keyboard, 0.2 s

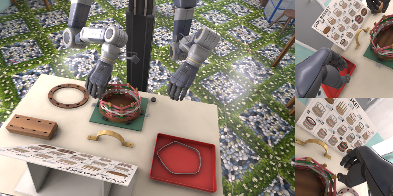R -146 640 537, -16 99 -5, -35 -10 -93, 21, tips 15 29 124, 21 65 125, 4 65 125, -12 65 121, -28 68 109. L 153 596 524, 0 100 0, 64 0 77, 18, tips 15 -31 124, 21 -63 125, 4 -63 125, -13 -64 122, -28 -65 110. Base. Camera 813, 6 77 63, 100 -7 0

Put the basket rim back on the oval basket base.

R> a13 r1 w6 i1 q5 z18 thumb 0 -4 0 index 0 4 0 middle 0 3 0 ring 0 4 0 little 0 3 0 L> x1
